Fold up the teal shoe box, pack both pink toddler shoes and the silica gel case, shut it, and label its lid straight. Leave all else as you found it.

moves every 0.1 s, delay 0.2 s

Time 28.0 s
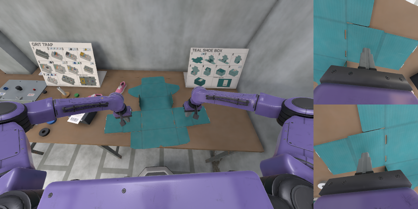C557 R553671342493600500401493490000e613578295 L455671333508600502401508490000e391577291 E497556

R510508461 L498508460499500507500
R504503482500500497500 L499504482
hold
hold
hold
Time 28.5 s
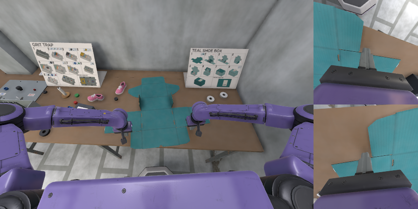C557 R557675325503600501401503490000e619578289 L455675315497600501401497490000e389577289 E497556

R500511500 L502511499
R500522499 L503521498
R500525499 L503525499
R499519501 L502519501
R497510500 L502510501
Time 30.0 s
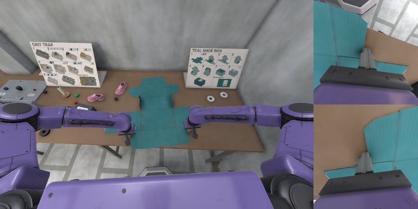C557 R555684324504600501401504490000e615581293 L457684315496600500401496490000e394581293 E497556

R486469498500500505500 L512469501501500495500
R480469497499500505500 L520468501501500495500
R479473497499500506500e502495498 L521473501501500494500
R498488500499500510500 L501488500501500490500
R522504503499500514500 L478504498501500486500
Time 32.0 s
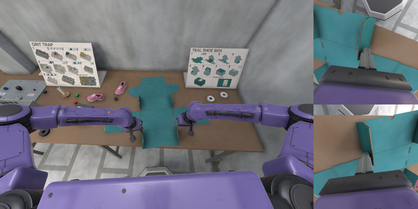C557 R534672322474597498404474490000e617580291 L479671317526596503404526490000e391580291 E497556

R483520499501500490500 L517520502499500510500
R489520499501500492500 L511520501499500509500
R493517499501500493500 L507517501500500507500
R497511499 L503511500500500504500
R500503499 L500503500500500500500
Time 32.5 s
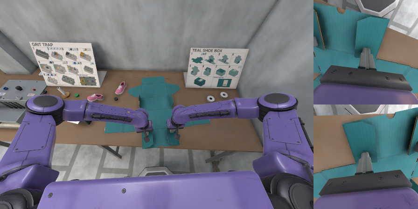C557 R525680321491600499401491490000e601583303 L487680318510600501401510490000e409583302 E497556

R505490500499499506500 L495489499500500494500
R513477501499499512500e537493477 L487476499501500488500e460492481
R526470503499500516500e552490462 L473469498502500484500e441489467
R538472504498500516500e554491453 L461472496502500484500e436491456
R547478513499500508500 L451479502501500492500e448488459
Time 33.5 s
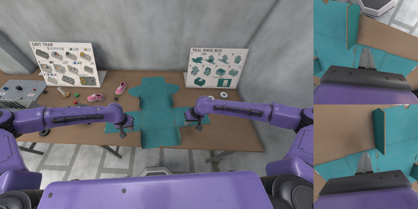C557 R550669330479598498403479490000e621577286 L461668321521598503403522490000e385577284 E497556

R550509534501500493540 L444510524499500507540e492501489
R549511535501500493540 L444512524499500506540e494503491
R548512535501500493540 L445512525499500506540e497503495
R546512533501500494540 L448512523499500506538e499503498
R531507522501500496521 L465507515e499503498
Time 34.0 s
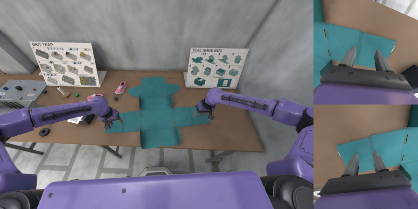C557 R573672346490600499401490490058e621576286 L435672332511599501401511490070e380575278 E497556

R515503510 L484503506
L497500501501500501500
hold
hold
R499511500 L502511500
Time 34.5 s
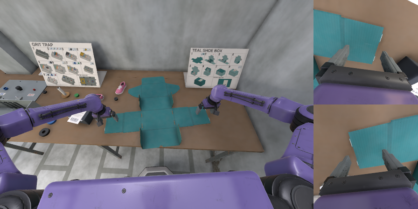C557 R584675353495600500401495490094e619578288 L423675337506600501401506490093e379577277 E497556

R499522500 L503521500
R499525499e494513505 L503525499
R498519500 L502519500
R498510499 L502510500
R497503499 L503504499
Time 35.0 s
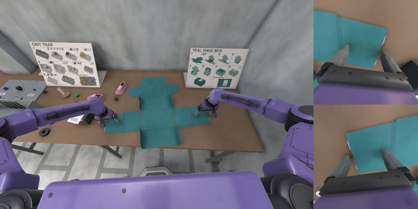C557 R583682353495600500401495490094e617580289 L424682337506600501401506490093e381579279 E497556

R495501499 L506501500
R493501499 L508501500
R494501500 L507501500
hold
R497500500
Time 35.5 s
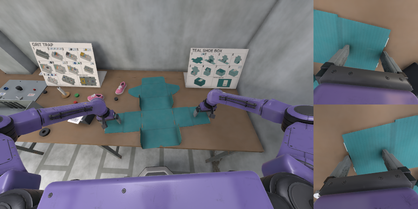C557 R582683353496600500401496490094e617582291 L426683337505600501401505490094e383580281 E497556

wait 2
R497493500 L503493500
R496485500500500502500 L503485500500500498500
R493473500500500503500 L506473501500500497500
R490465499 L510465501e493489492
R483460498500500504500 L517460501500500496500
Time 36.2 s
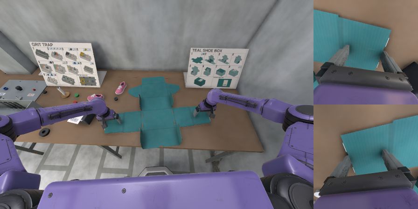C557 R581681352496600500401496490094e617581290 L426681337505600501401505490094e382579281 E497556

R478460497499500504500 L523460502
R471463497499500504500 L529463503501500496500
R466468497499500504500e498491503 L534467504501501496500
R463474497e497493505 L537474504
R467482497e495496506 L533482504
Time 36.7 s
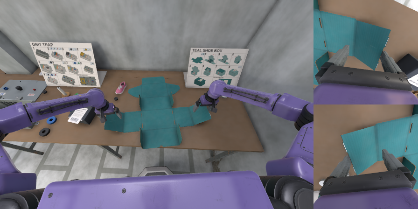C557 R575664352493600500401493490094e620573288 L433664338507600501401507489094e380572280 E497556

R495497500e501501498 L505496501
R525512504500499502500e508506490 L475511498500500498500
R544529506500499501500e509511488 L456529496500500499500
R544541505500500499500e505515492 L455541496500500500500
R535548503500500501500 L465550496500500499500
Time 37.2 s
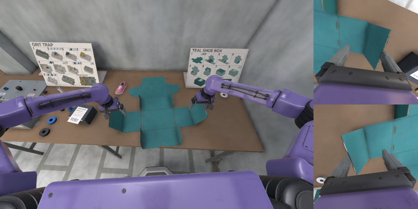C557 R569658351491600499401491490094e619572288 L439658338509600501401509490093e381570280 E497556

R522549502500500503500 L478550498500500497500e500520498
R505537501500500504500 L497537500501500496500e503518502
R490518499501500504500 L510517501501500496500
R481487498501500504500 L519486502501500496500
R477461497500500505500 L522461502501500495500
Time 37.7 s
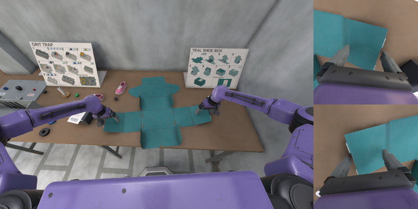C557 R583678352488599498401488490094e619580288 L425678337512599501401512490093e379578277 E497556

R471447497500500506500 L529447502501500494500
R463447495499500507500e505485495 L537446503501500493500e499484500
R455452495499500507500e501488500 L545451505501500493500e504488507
R453459496499500506500e497490505 L546459505500500494500e508490512
R471475497499500504500 L529475503500500496500
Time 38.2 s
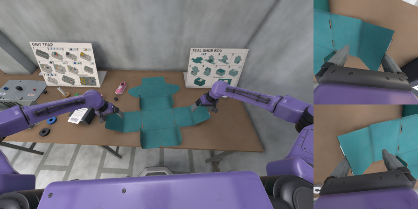C557 R571663352480598499403480490094e621575286 L436663338521598503403521490093e379573277 E497556

R495491499499500502460 L505492500500500498460
R513502501499500501460 L488503499500500499460
R518505502500500501460 L482506498500500499460
R518506502500500501460 L481506498500500500460
R518506502500500500460 L482506498500500500467
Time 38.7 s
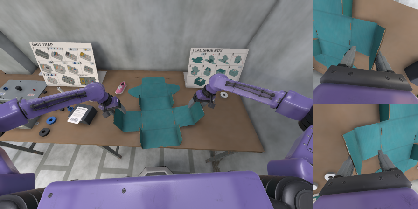C557 R562652350475597498404475490055e621572286 L446653339526597503404526490054e380571278 E497556

R512504501500500500484 L488504499
hold
hold
L502500500
hold
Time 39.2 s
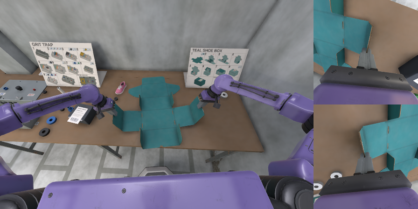C557 R569655351476597498404476490002e622573284 L439655338525597503404525490002e377571275 E497556

hold
R492490499500500498500 L508490500500500502500
R485479498501500494500 L514479501499500506500
R476466497501499492500e493487509 L523466502499500508500e511484516
R470460497501499494500 L530460503499500507500e515481519
R463459496500499495500 L537459503499500505500e520480523
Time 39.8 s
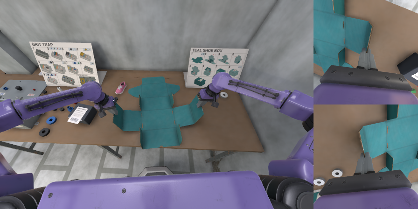C557 R566650351482598499402482491002e622571285 L441650338518598502402518490002e379569276 E497556

R457463496500500495500 L543463504499500505500e526478527
R452470495500500495500 L547470505499500505500e531479529
R449477495501500495500 L551477506500500505500e538481531
R446485495501499495500 L554485506500500505500e544483531
R444493495501499495500 L556492507500500505500e548488530
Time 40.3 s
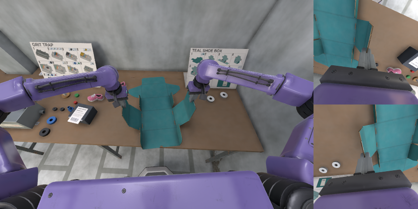C557 R549633349495600500401495490002e614562294 L458633340505600500401505490002e390559289 E497556

R444501495501500495500 L556501507500500505500e553493529
R447507496500500495500 L553507507499500505500e553498525
R464508498 L536509505
R486506500 L514507503500500500500
R515501503499500507500 L485501500501500493500
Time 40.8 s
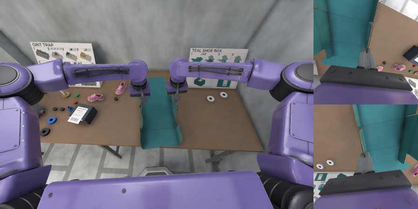C557 R524630347505600501401505490002e595555307 L483630343495600500401495490002e413553303 E497556

R536498505499500513500 L463498498501500488500e447510478
R549499506498500516500 L450500496502500484500e431518466
R552503506498500516500 L447504495502500484500
R552509506498500516500e546524463 L447510495501500484500
R551514506498500517500e540524462 L448515495501500484500
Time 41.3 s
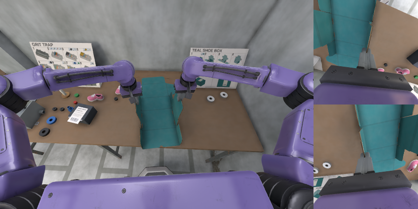C557 R535629348489599500401489490002e605558300 L472629342512599502401512490002e401556297 E497556

R550520505498500517500e533524464 L450521496501500483500
R546523505498500517538e524521471 L454523496501500483538
R534519504498500513500 L466520497501500487500
R522512503499500509500 L479512499501500491500
R513499502499500505500 L487499499500500495500
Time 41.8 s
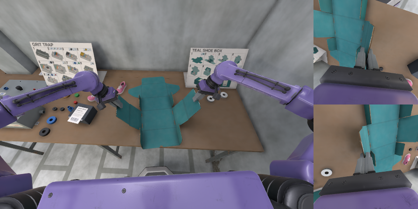C557 R558636350463593497408463490019e623569284 L449636339537593504408538491025e378567276 E497556

R511492500500500503500 L489492498500500497500
R507491500 L493492498
L497496499
hold
hold
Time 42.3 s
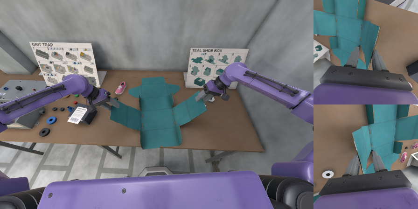C557 R564635351457590496411456490040e625570280 L444635339544590505411544491040e374570268 E497556

hold
R506480504501501499500 L497482500502499501500
R507462511503501498500 L497470500506498504500
R493464525507502494500 L513482502513497508500
R473484536511502490500e481492528 L533509504518496512500e506499513
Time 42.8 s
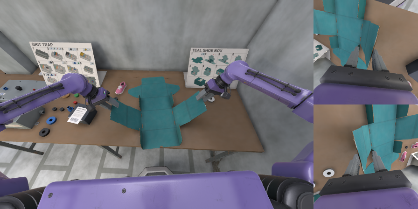C557 R565631351457590497410457491040e626570279 L443632338543590506410543491040e373569267 E497556

R460502545514503488500 L548528507521495514500e513503529
R456513548514503488500 L552533508522494514500
R458522545514503489500 L553532505523495514500
R461531540514503489500e462507536 L551532498524495514500
R464538536513502490500 L545532486524495514500
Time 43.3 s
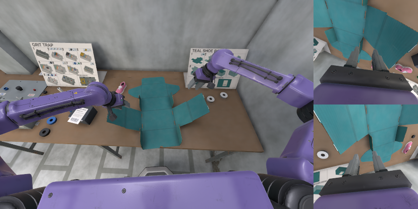C557 R552628369472595514404474488040e617566291 L460638341523591536404526494040e378568274 E497556

R465542535513502491500 L537533474523495513500
R466544535512502491500 L525531461520496511500e540536531
R467545534512502491500 L514529452518496509500e534543520
R470547529511502492500 L507527446516496508500e532551511
R475546523509502493500 L505524448514497507500e528557501
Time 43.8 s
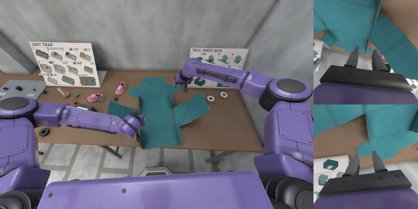C557 R535645387488594533401491488040e597569306 L476653331501576565401507493040e396577295 E497556

R486534513506501496500 L504516464509499505500e519545495
R494516506 L503507483
hold
hold
hold
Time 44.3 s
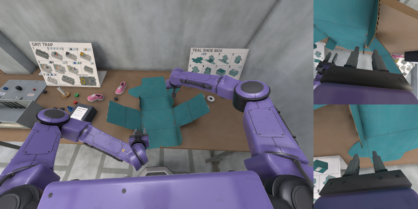C557 R528659395496591542401500490040e581578313 L478660314493564576400501490040e407597297 E497556

R500508500 L499509498505499501500
R500515500 L500517495510499501500
R501521499 L501523493514500502500e512533489
R501520499 L502522493515500502500e510534486
R500520499 L502522492515500501500e509536481
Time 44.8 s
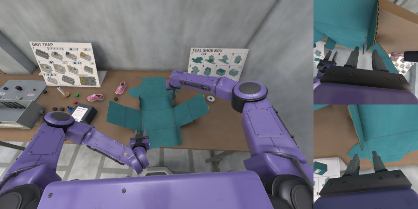C557 R528663395496591542401500490040e580579313 L478664313492558581401500489040e409601296 E497556

R500519499 L501521491513500501500e506533479
R500512499 L500515493509501501500e503523484
R500506499
hold
R500500500500500500480 L500500500500500500480
